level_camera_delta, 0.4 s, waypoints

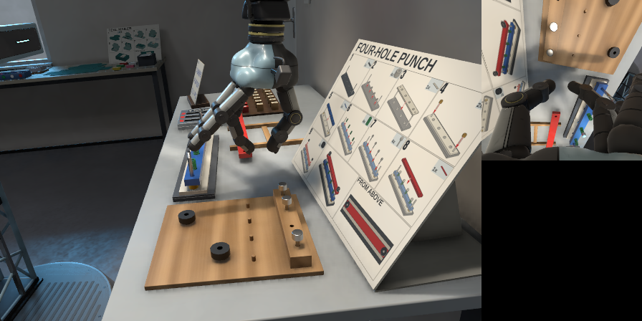R 19 243 633, -10 99 -2, -97 -10 -20, 23, tips 0 -24 176, 30 125 157, 0 22 178, -30 120 162. Base. Camera 360, -3 40 91, 100 8 0

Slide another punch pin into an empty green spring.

R532515454500507499501t500500500i500500500m500500500r500505496 B500500500
